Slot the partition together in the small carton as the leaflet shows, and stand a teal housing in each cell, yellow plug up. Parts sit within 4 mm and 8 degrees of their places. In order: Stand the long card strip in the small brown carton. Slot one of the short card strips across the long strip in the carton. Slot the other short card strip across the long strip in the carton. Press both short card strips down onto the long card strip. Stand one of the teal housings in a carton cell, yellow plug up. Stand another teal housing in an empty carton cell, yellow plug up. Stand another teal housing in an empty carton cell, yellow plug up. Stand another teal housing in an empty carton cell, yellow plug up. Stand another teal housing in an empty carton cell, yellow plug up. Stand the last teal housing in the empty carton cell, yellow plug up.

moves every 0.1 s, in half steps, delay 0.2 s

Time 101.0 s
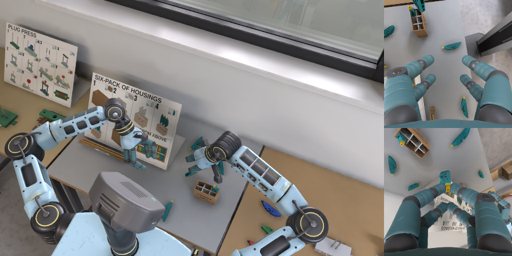C550 R515755419463589528412477458004t519490630i519510631m481504631r481493631e587724350 L468766429540587470444497417042t519529631i519471631m481471631r481529631e378731411

R544548546457582471500 L376604517524490540500
R544546546462580470500 L377606515525490538500
R538546540469570470500 L381608513525490535500
R527546528479552477500 L387610512523490534500
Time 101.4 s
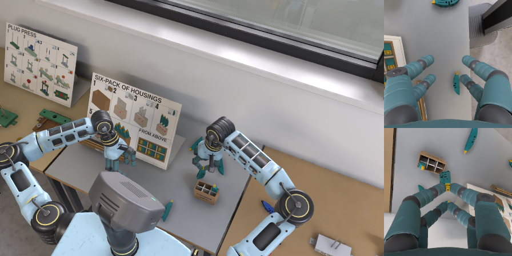C550 R523763427484598512402483507004t519490630i519510631m481504631r481493631e579721361 L447784432522596483450497414042t519529631i519471631m481471631r481529631e368734403

R516540515488530485500 L405604509520492528500
R508526506496514492500 L436590506514494519500
R504512501499506497500 L466566501509496511500
L486538500
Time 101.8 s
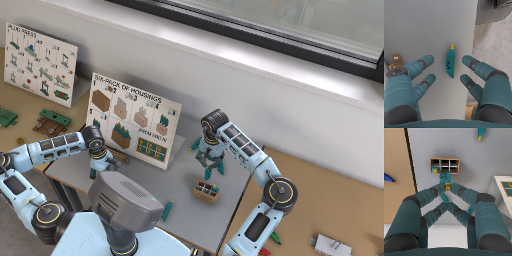C550 R528770432499600499408499540004t519490630i519510631m481504631r481493631e572721369 L428802435505600497455499411042t519529631i519471631m481471631r481529631e361737396

L496516499502500504500
hold
hold
hold
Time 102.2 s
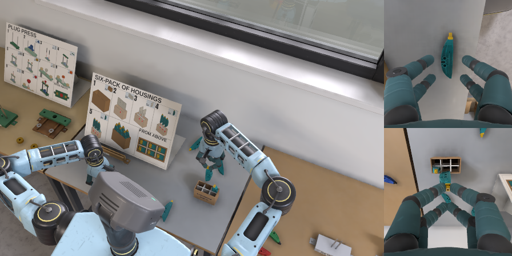C550 R529772433500600499409501542004t519490630i519510631m481504631r481493631e571721369 L423810436500600500456500410042t519529631i519471631m481471631r481529631e361738394

hold
hold
L502498497
hold
L502498497
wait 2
R503512495 L504518498t500496501i500505500m500505500r500495500e506498509
R503526495502498501500 L507534497
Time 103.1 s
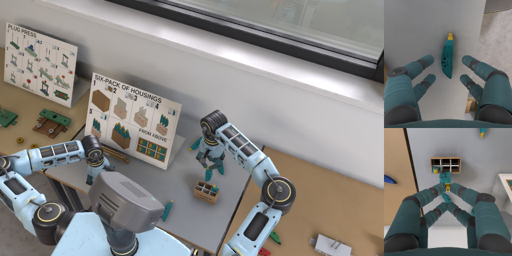C550 R529772433500600499409501542004t519490630i519510631m481504631r481493631e571721369 L423811436499600500456500410042t519529631i519471631m481471631r481529631e361738395

R504542493 L507542497498500499500t500496500i500505500m500505500r500495500
R503552495 L504534498t500495500i500505500m500505500r500495500
R502558494 L499520497t500494500i500505500m500505500r500495500
R501558496 Li500505500m500505500r500495500
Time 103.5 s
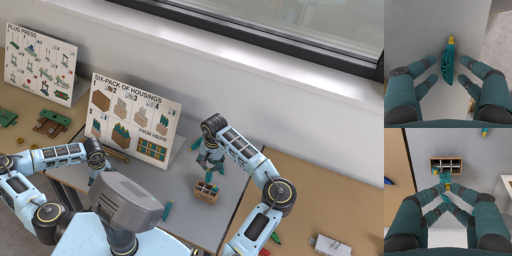C550 R529777432500600500409500541004t519490630i519510631m481504631r481493631e572722369 L424816436500600500456500410034t519525631i519475631m481475631r481525631e362739396

R501560496 Lt500495500i500505500m500505500r500495500
R501560498 Lt500494500i500505500m500505500r500495500
R501560498 Lt500494500i500505500m500505500r500495500
R501556498 Lt500494500i500505500m500505500r500495500
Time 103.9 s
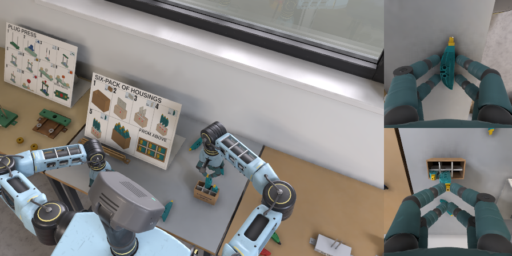C550 R529786432500600499409500541004t519490630i519510631m481504631r481493631e573727369 L424818436500600500456500410022t519519631i519481631m481481631r481519631e362739396

R501548496 Lt500499500i500501500m500501500r500499500
R501536496 L501500498t500496498i500506498m500506498r500495498
R499522497 Lt500493497i500512496m500511496r500490496
Lt500490496i500515494m500514494r500487495
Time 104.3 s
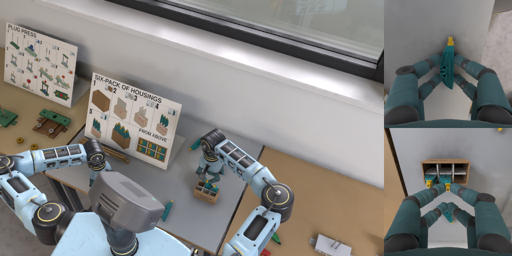C550 R529795432500600499409500541004t519490630i519510631m481504631r481493631e572731369 L424817436500600500456500410018t519516632i519482632m481483632r481517632e362739396

hold
hold
Li500513495
hold
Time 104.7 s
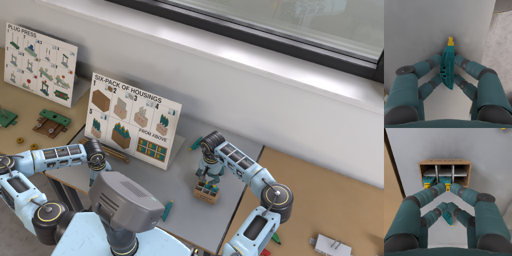C550 R529797432500600500409500541004t519490630i519510631m481504631r481493631e572732370 L424818436500600500456500410015t519515631i519483631m481484631r481516631e362739397

R502496497t500504498i500494497m500494497r500506497 L501492498
R502490497t500501500i500499500m500501500r500501500 L501482498
R502478497t500498500i500502500m500502500r500498500 L512460496499500497500
R499462497t500496500i500504500m500504500r500496500e497476501 L532434492494502491500
R494444494502492504500t500491500i500509500m500512500r500490500e504472493 L564418487487506480500
R483430486508480510500t500491500i500509500 L600414480478510468500
